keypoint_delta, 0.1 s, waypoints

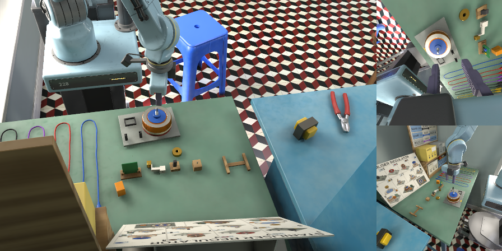R -43 698 688, 0 100 -1, -1 -1 -100, 40. Base. Camera 875, 4 78 63, 100 -5 0

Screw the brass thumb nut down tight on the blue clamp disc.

R518513457475499496525499506 B500500500
